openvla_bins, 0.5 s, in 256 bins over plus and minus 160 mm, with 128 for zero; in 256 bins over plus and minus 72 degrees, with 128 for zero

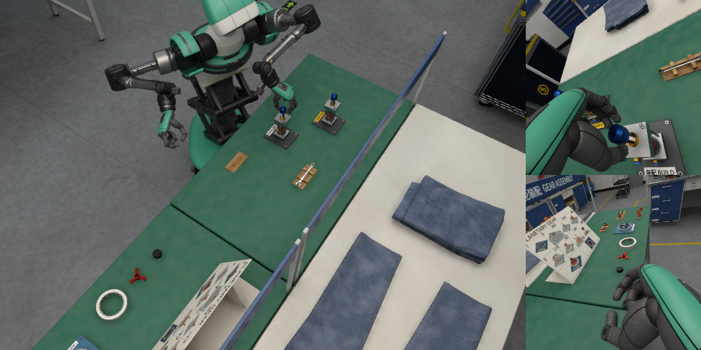R -308 -116 1625, 59 74 33, -60 67 -43, 7, tips 17 32 106, 18 63 108, 7 43 74, -10 40 66, -21 39 59. L 90 -285 1843, -2 54 84, -97 -22 12, 31, tips 15 -24 124, 23 -70 125, 6 -69 125, -10 -40 66, -21 -39 59. Base. Camera 1574, 2 -55 -84

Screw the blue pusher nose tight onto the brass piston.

128 128 128 128 128 128 18 128 128 128 128 128 128 128 128 128 128 128 128 128 128 128 128 128 128 128 128 128 59 128 126 128 128 131 128 129 131 128 128 128 128 128 128 128 128 128 128
